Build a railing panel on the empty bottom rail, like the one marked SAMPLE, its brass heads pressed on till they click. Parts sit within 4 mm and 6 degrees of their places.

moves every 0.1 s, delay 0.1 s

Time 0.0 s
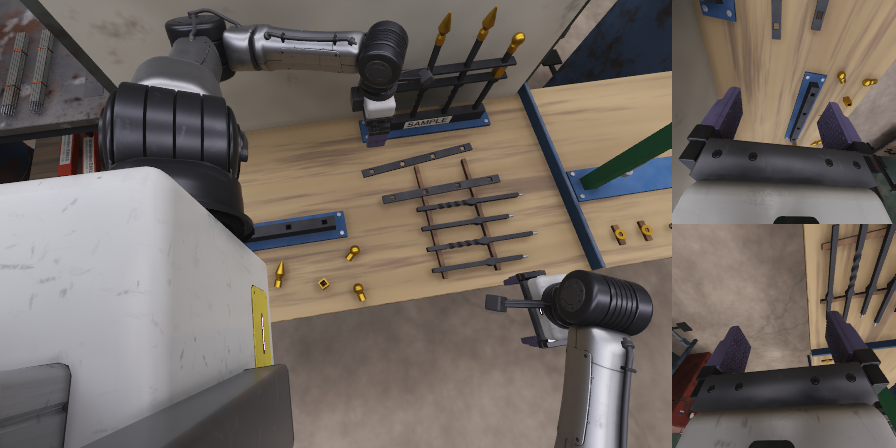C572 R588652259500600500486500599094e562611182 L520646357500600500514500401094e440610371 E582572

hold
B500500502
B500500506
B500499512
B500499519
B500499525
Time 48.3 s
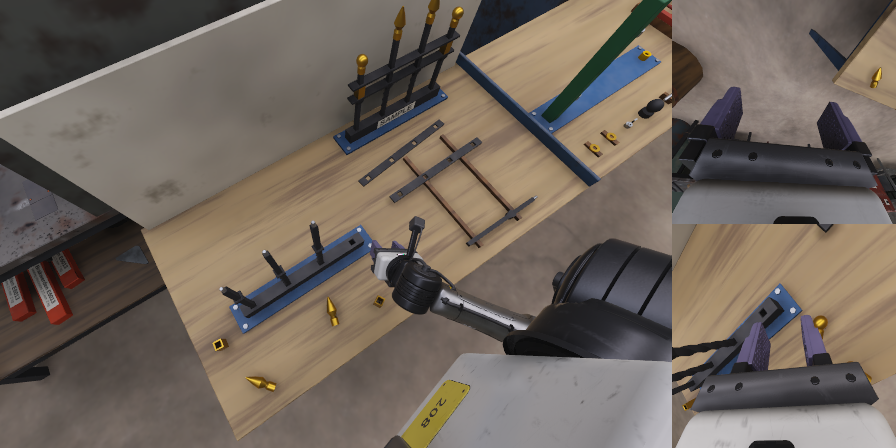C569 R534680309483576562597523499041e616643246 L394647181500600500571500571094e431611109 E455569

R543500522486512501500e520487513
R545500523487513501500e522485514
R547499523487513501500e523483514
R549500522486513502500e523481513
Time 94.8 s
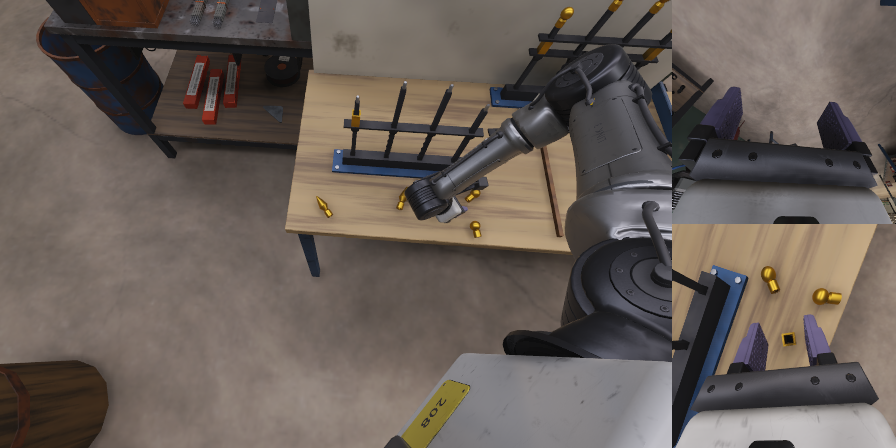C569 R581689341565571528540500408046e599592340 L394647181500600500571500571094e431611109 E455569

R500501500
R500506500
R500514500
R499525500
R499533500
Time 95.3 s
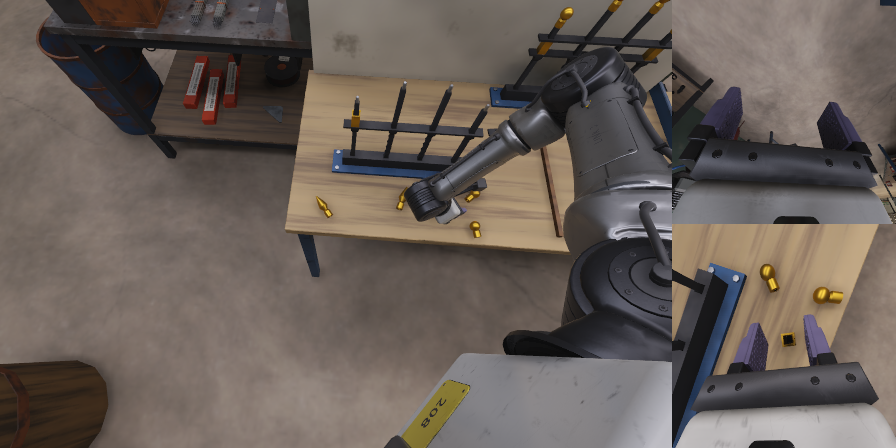C569 R581693341565571528540500408046e596595340 L394647181500600500571500571094e431611109 E455569

R499531500
R500525500500500500460
R500518500500500500460e488511499
R500514500500499500460
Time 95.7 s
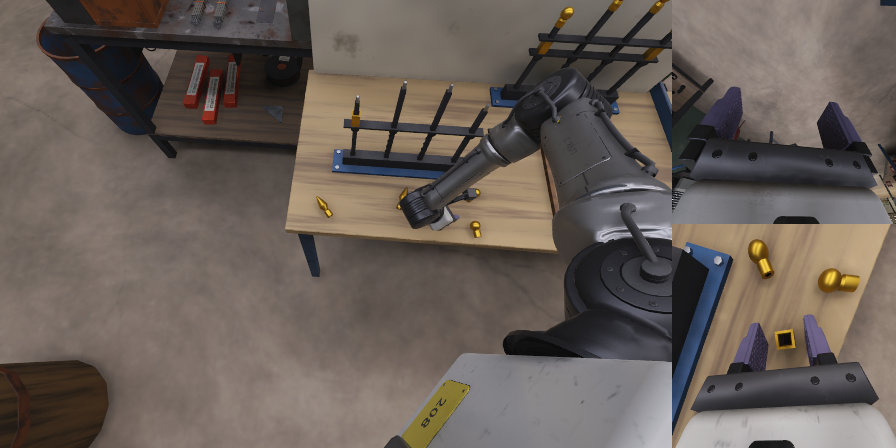C569 R581705341565570528540500408045e590603339 L394647181500600500571500571094e431611109 E455569

R499508500500499501460
hold
hold
hold
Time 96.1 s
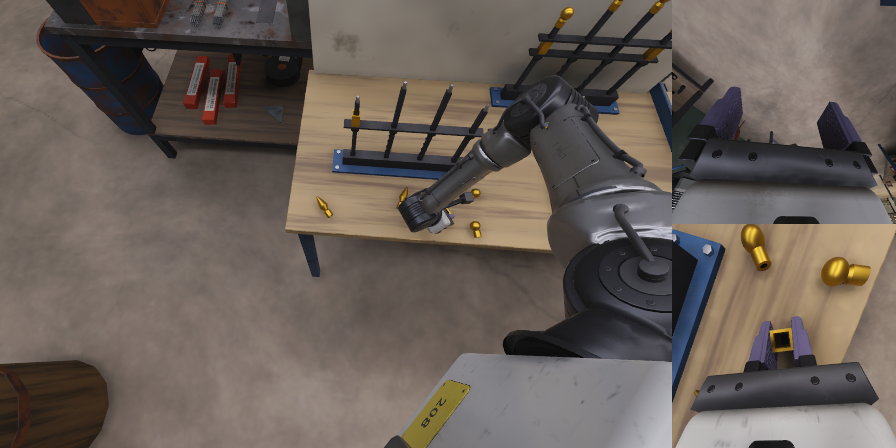C569 R580708341564571529541500409021e589604339 L394647181500600500571500571094e431611109 E455569

hold
R500499500
R500494500
R500489501
R500481501
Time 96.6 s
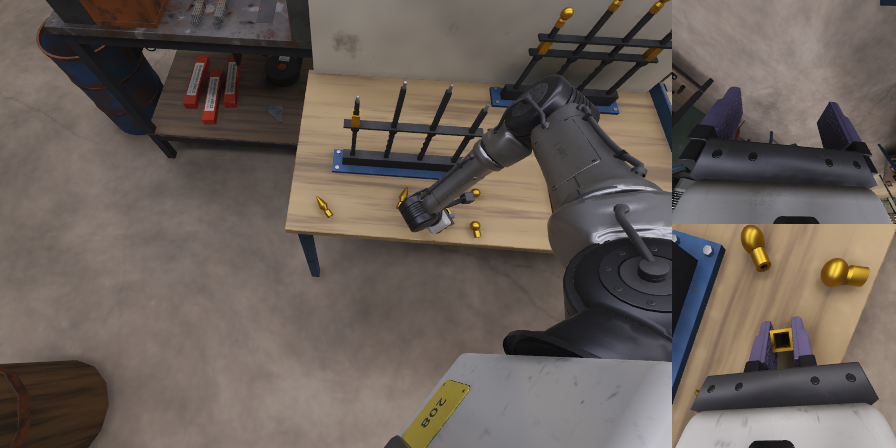C569 R580707341564571529541500409021e589603339 L394647181500600500571500571094e431611109 E455569

R500475500
R500478500
R500485500
R500492500
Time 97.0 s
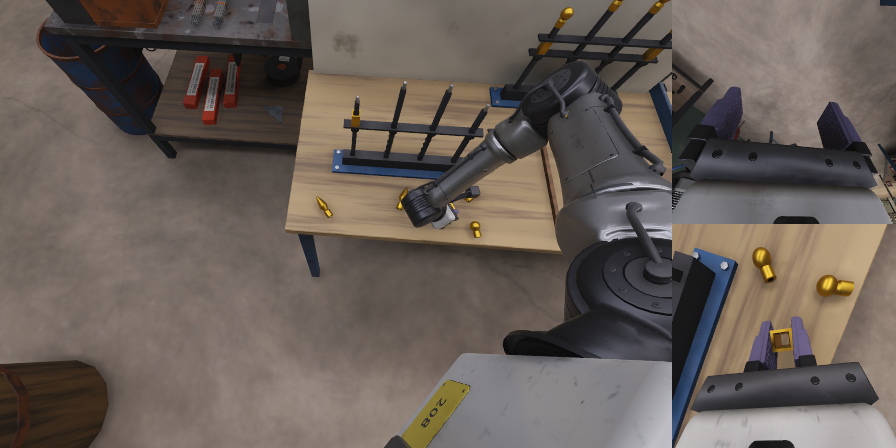C569 R580698341564571529541500409021e595597340 L394647181500600500571500571094e431611109 E455569

hold
hold
hold
R500493500
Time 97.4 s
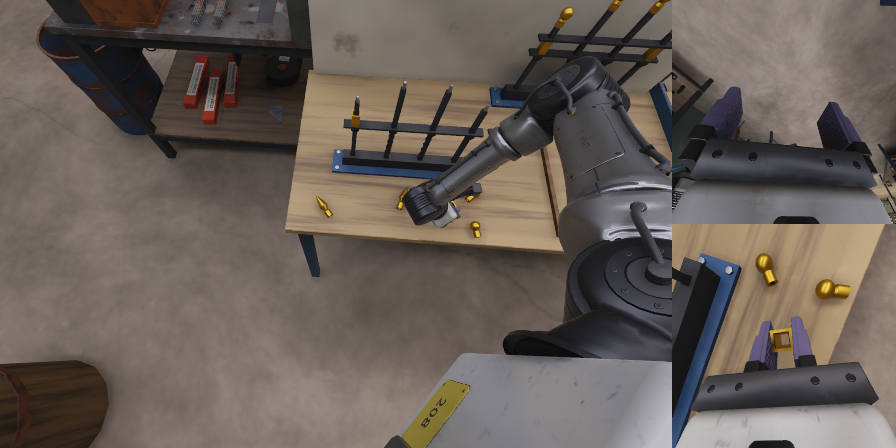C569 R580697341564571529541500409021e595597340 L394647181500600500571500571094e431611109 E455569

R500484500501502500500
R500472500502506500500
R499464499503511499500
R499463498504516499500e512480501
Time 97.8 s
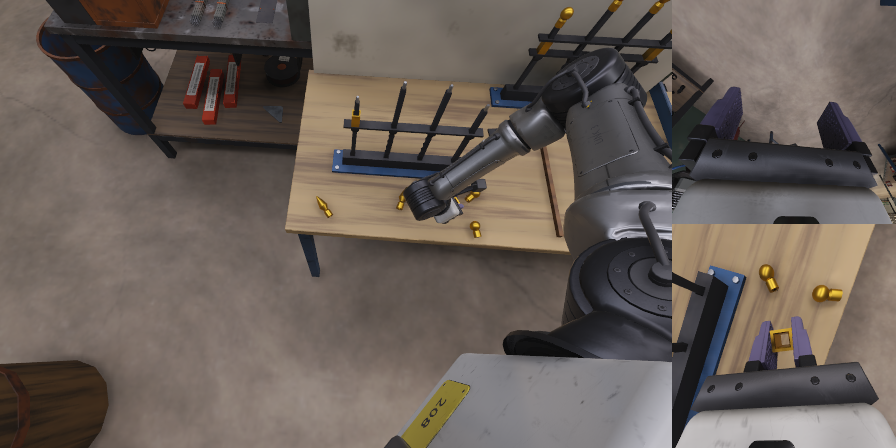C569 R580686341567570525533502406021e600591340 L394647181500600500571500571094e431611109 E455569

R498467498504518500500
R498469499505519500500
R498469500505519500500
R498468501504519500500
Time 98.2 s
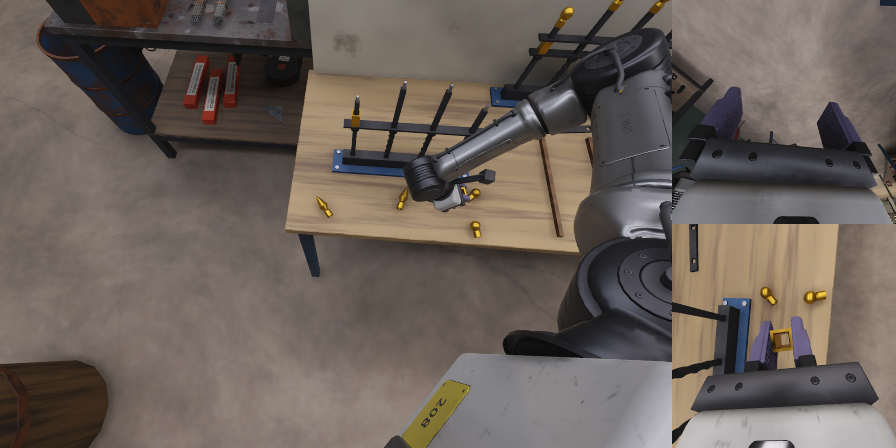C569 R579673340571569511507509401021e605584340 L394647181500600500571500571094e431611109 E455569

R497467502504519501500
R497466503504519501500
R497466505504519502500
R497466507503519502500
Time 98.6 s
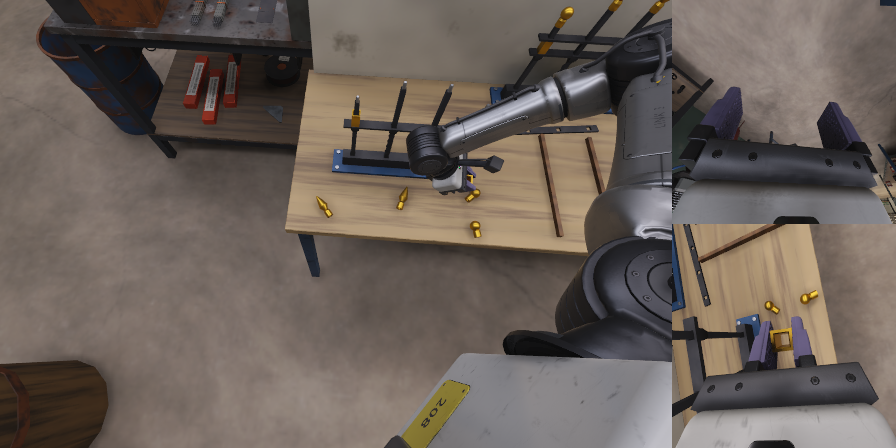C569 R578659341571571496480514403021e611578337 L394647181500600500571500571094e431611109 E455569

R497466509503519502500
R497466512502519502500
R498467514502519503500
R499469517502519503500
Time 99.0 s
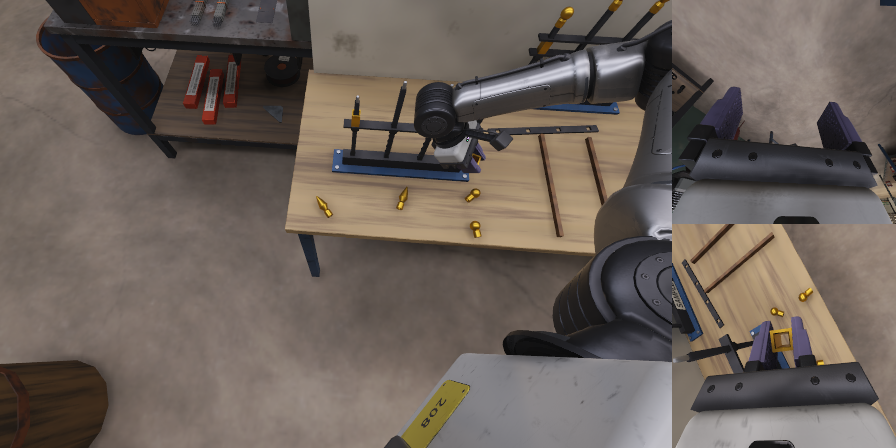C569 R577644346564574479453516413021e617573334 L394647181500600500571500571094e431611109 E455569

R499470519502518503500
R500473521501519503500
R501476523500519504500
R504479525499519504500
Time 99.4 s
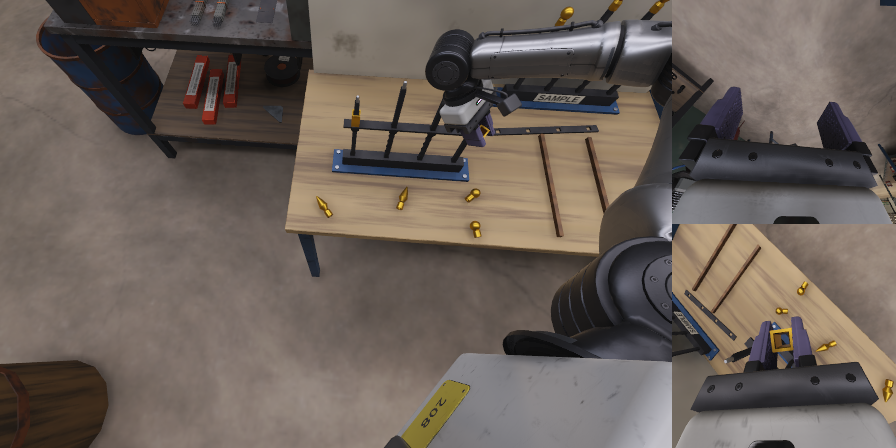C569 R577633354553577464430514430021e619570333 L394647181500600500571500571094e431611109 E455569

R505482526499518503500
R506487525498518503500
R507491524498518503500
R508495523497519503500
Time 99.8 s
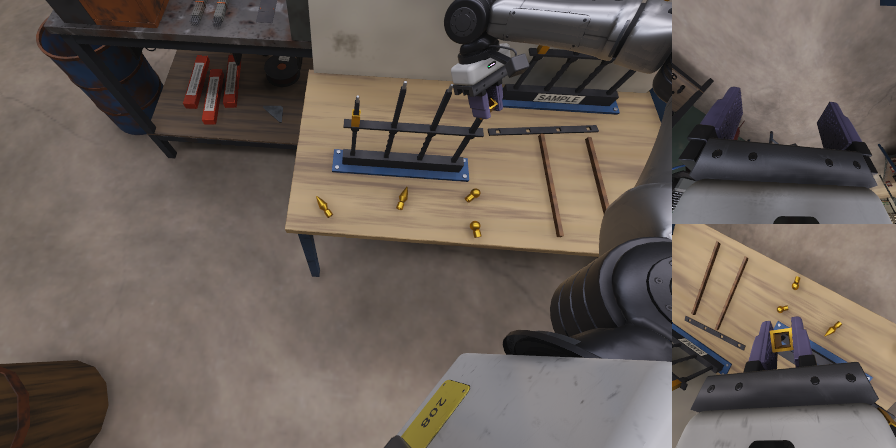C569 R579627365537578449414509450021e619569333 L394647181500600500571500571094e431611109 E455569

R509498522497519503500
R509502519496518503500
R509504516496518502500
R509506513496518502500
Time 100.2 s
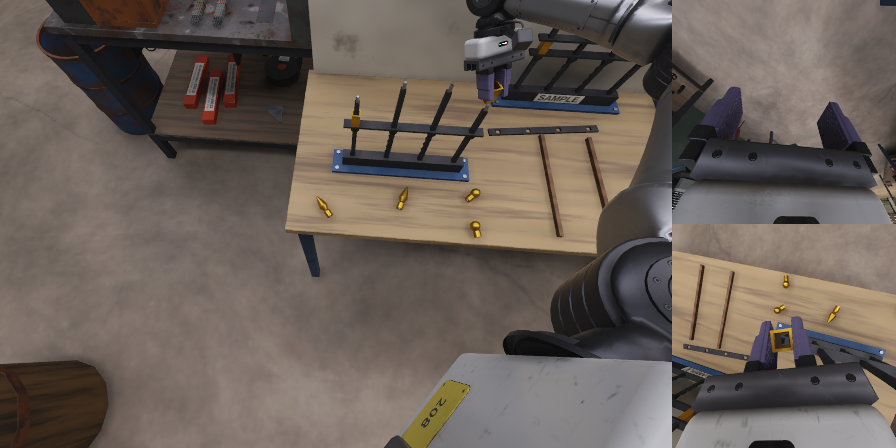C569 R583627373518576437403503475021e616570335 L394647181500600500571500571094e431611109 E455569

R508508511496519501500e494502504
R507510508496519501500e494501505
R505511507496517501500
R505512504497512500500
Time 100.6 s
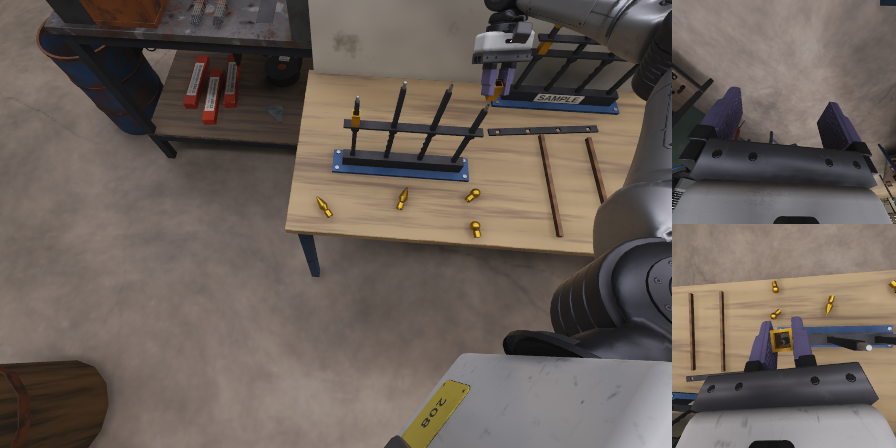C569 R586631377501572431400501499021e614571336 L394647181500600500571500571094e431611109 E455569

R503513502498507500500
R502509501
hold
R500500500500500500500
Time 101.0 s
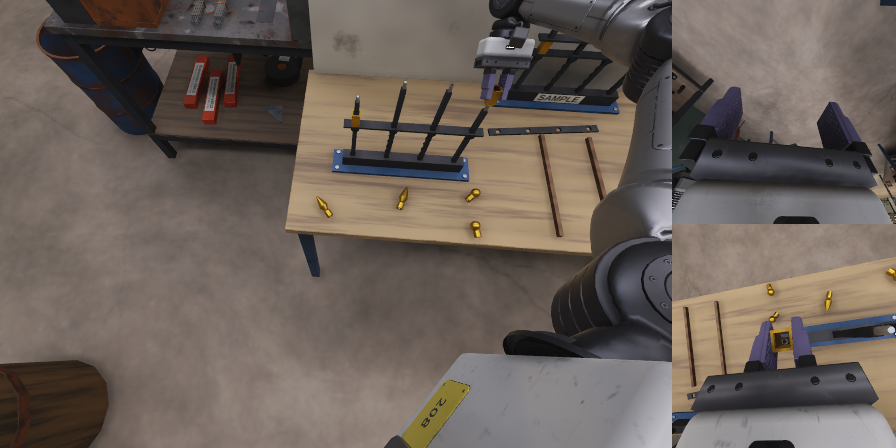C569 R587635378495571429400500508021e612573337 L394647181500600500571500571094e431611109 E455569

R500499500
hold
R502501501
R503503502
R503504501
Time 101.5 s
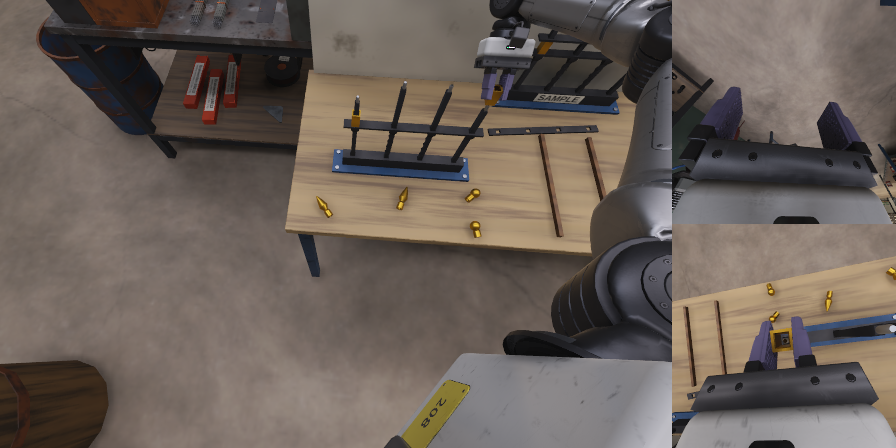C569 R588635378495570429400500508021e612573338 L394647181500600500571500571094e431611109 E455569

R502504501
R501506501
R500509501
R500512500
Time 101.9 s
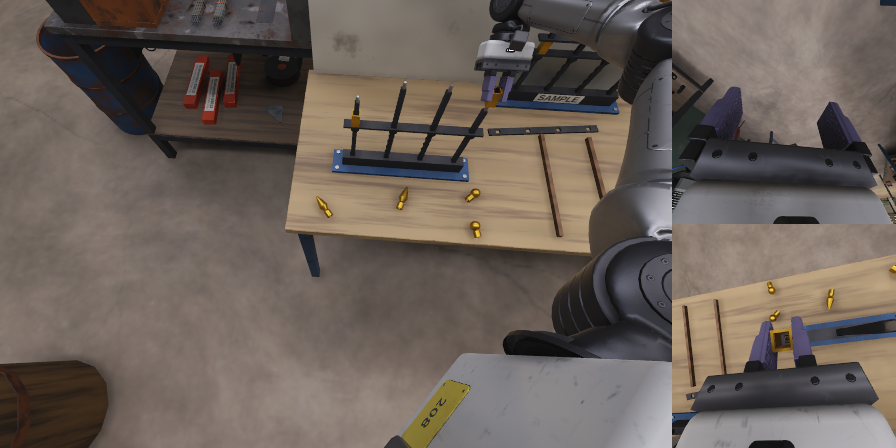C569 R588638378495570429400500508021e610574338 L394647181500600500571500571094e431611109 E455569

R500514499
R500516500
R500518501
R500523500
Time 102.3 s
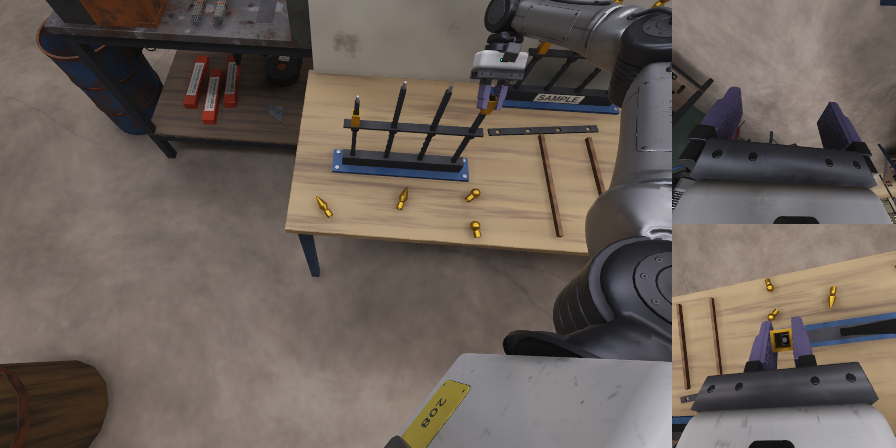C569 R588644378495570429400500508021e609576339 L394647181500600500571500571094e431611109 E455569

R500528500
R500531500
R500530500
R500523500
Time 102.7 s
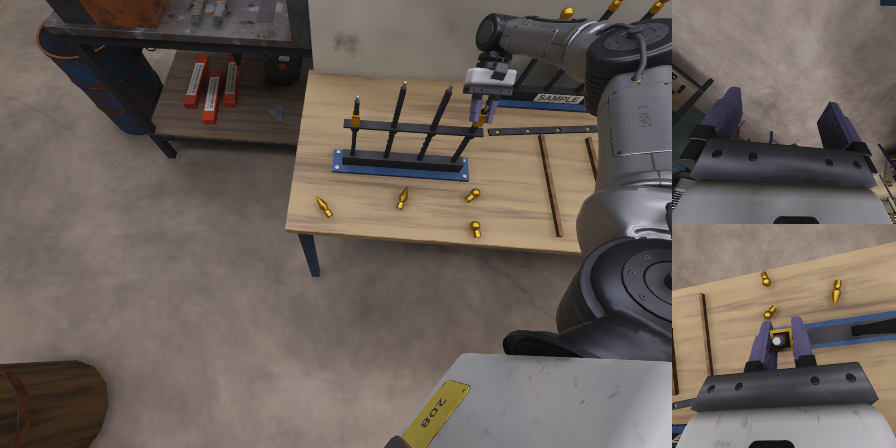C569 R588657378495570429400500508021e602584341 L394647181500600500571500571094e431611109 E455569

R500515500500500500500
R500507501
hold
hold
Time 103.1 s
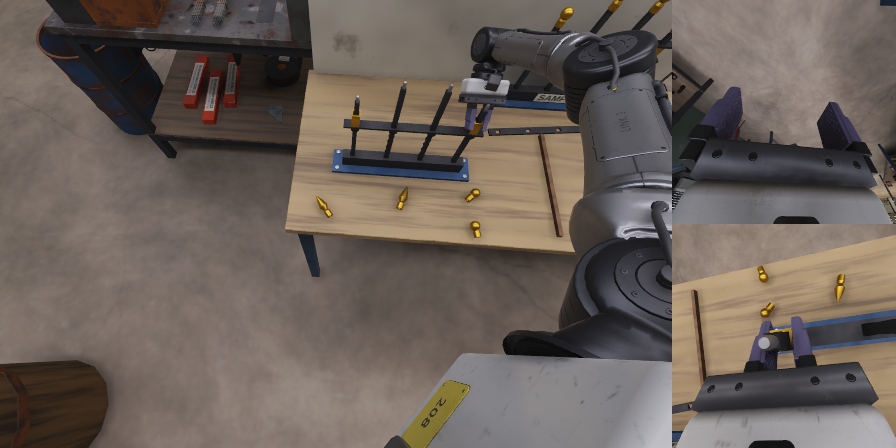C569 R588661378495570429400500508021e599587341 L394647181500600500571500571094e431611109 E455569

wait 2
R500500500500500500525
R500501500
hold
R500500501
R500496504
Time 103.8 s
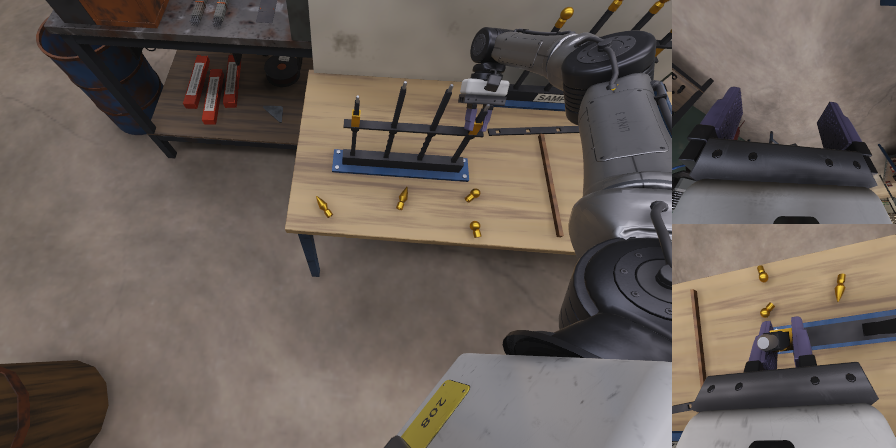C569 R588661378495570429400500508027e599587342 L394647181500600500571500571094e431611109 E455569

R500491508
R501484515
R502480520
R501483518
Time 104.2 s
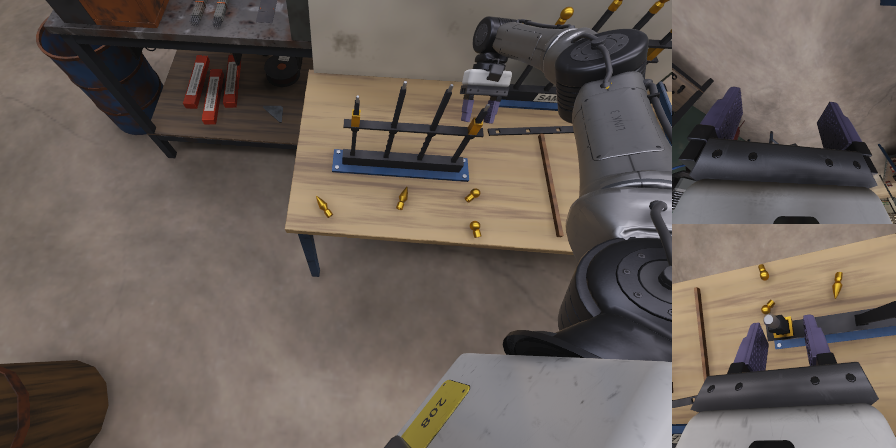C569 R589656384494570429400500508046e594587343 L394647181500600500571500571094e431611109 E455569

R500488512
R501494505
hold
hold
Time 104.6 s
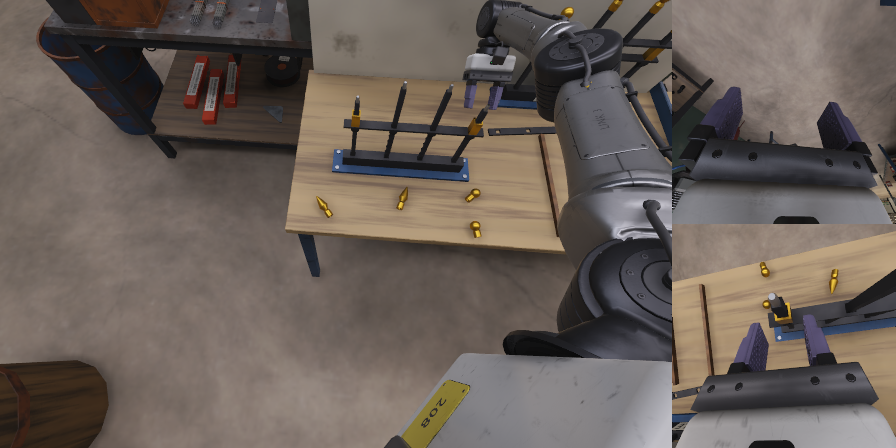C569 R589652387494570429400500508046e590588344 L394647181500600500571500571094e431611109 E455569

hold
B500500499
B503497494
B507492485
B512485473
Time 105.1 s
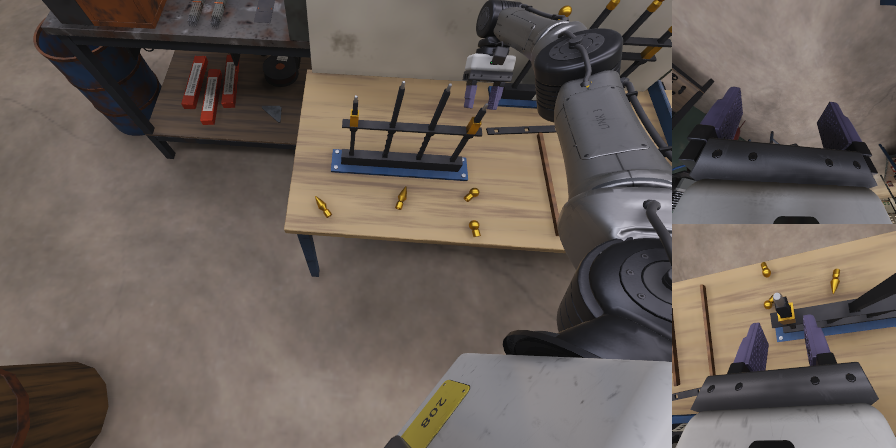C569 R589653387495570429400500508046e590588345 L394647181500600500571500571094e431611109 E455569

B518480462
B524475452
B529470443
B535467435
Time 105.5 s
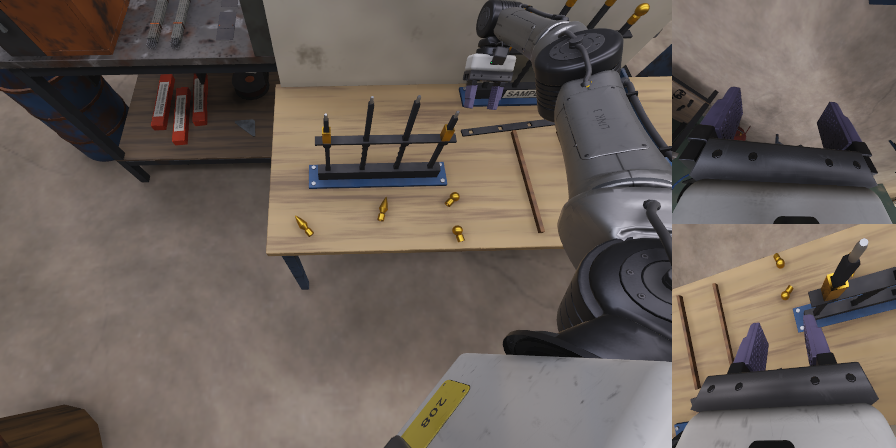C569 R589653387495570429400500508046e590588345 L394647181500600500571500571094e431611109 E455569

B540466428
B545465423
B549465420
B553467418
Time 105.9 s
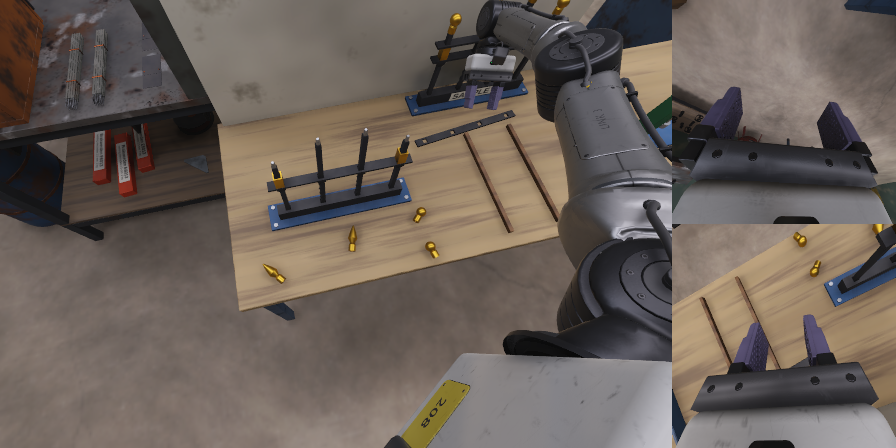C569 R589653387494570429400500508046e587588343 L394647181500600500571500571094e435611103 E455569

B555471417
B555475419
B553479423
B551483427
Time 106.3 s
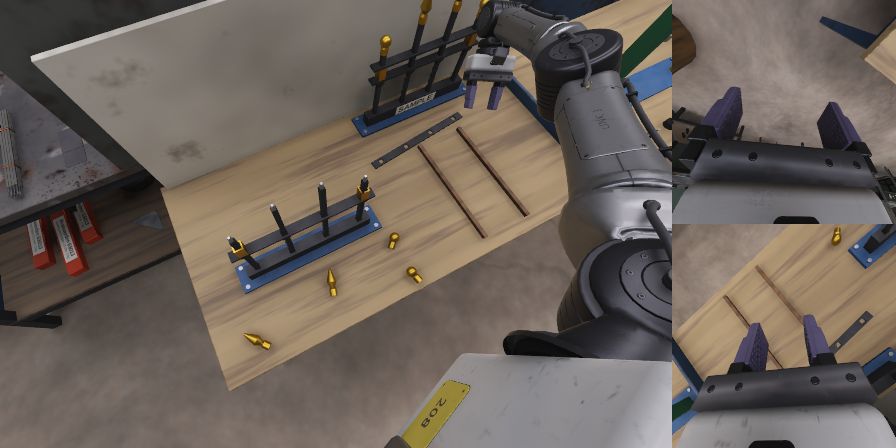C569 R589652387494570429400500508046e588588343 L394647181500600500571500571094e435611103 E455569

B547487433
B542491441
B535495450
B528497460
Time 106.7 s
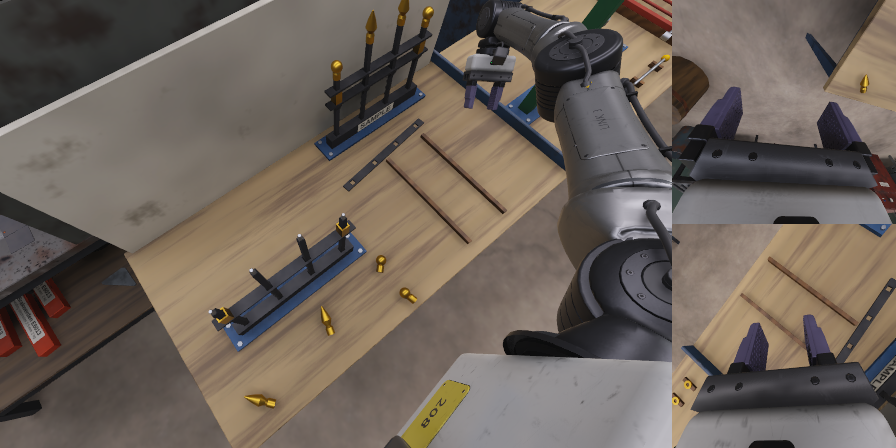C569 R589652387494570429400500508046e590588344 L394647181500600500571500571094e431611108 E455568

B520498471
B512499482
hold
hold
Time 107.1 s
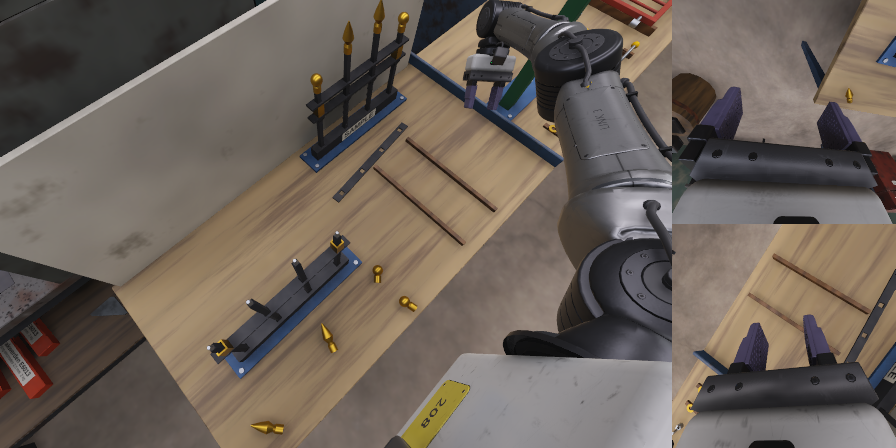C569 R589652387494570429400500508046e590588344 L394647181500600500571500571094e431611108 E455568

hold
hold
hold
hold
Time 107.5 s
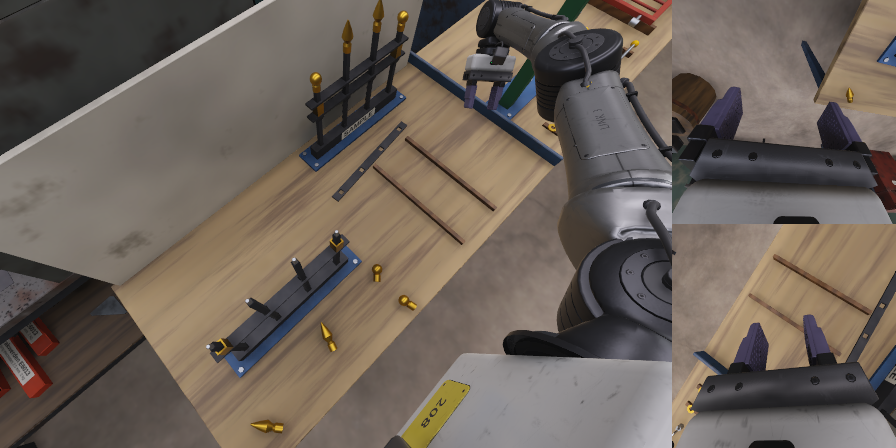C569 R589652387495570429400500508046e590588344 L394647181500600500571500571094e431611109 E455569

hold
E503500
E519500
E542500
E559500
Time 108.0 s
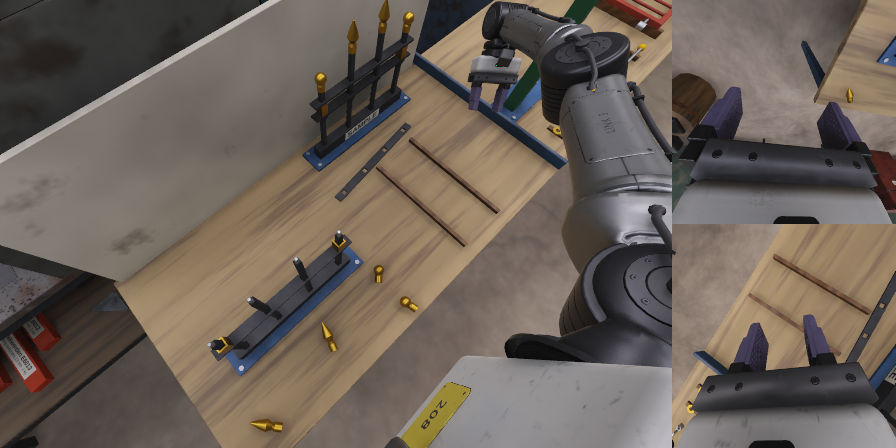C569 R598652381490570429401500514046e596588339 L391647188500600500575500566094e423611113 E459569

E557500
hold
hold
hold
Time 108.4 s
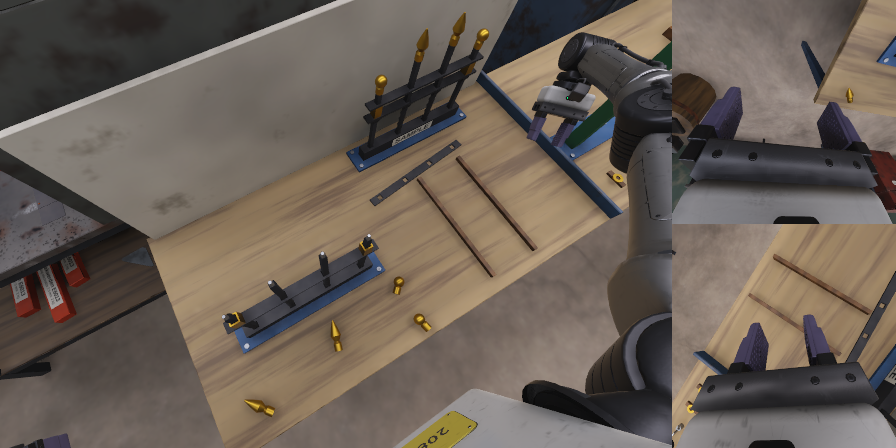C569 R624652360477570433406500533046e614588319 L384647210500600500586500551094e401611130 E470569

hold
hold
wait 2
R497499502501498501504
R494499503503495502500
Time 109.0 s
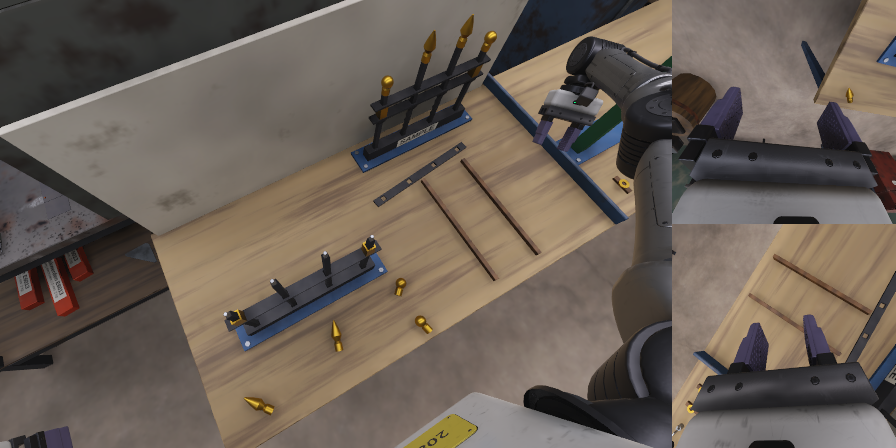C569 R624652359477570433406500533046e615588318 L383647210500600500587500550094e400611131 E470569

R491501504505490503500
R490504503507486504500
R489507503508484505500
R489508503508483506500
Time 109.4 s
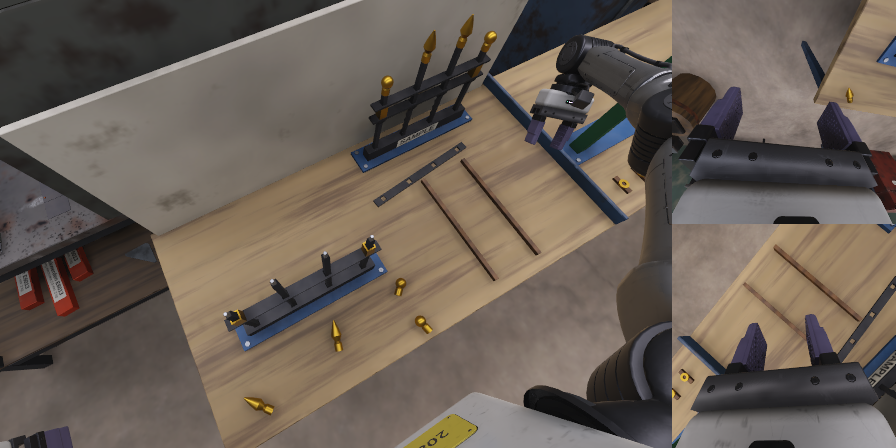C569 R621653361483574435402494518050e617586317 L383647210500600500587500550094e400611131 E470569

R487509502508483506500
R485510502507483505500
R485512502507483505500
R484512503507483506500
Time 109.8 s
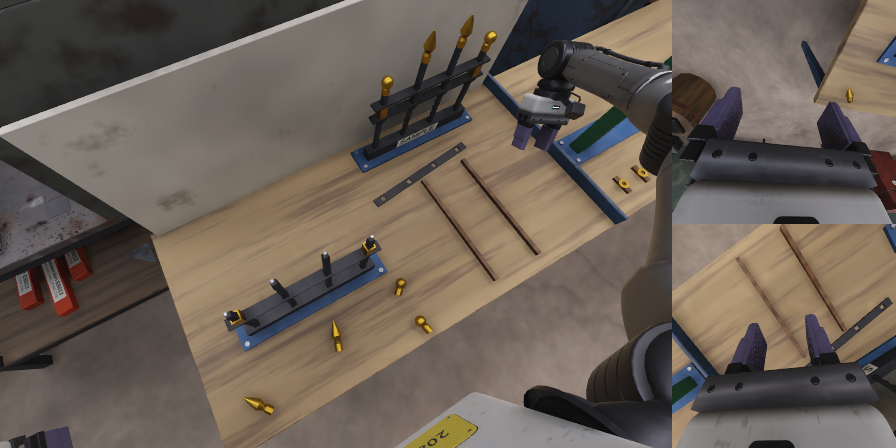C569 R615657362493580441401485492050e619584316 L383647210500600500587500550094e400611131 E470569

R483512503507483506500
R482512503506483506500
R481513503506483506500
R480513504506483506500
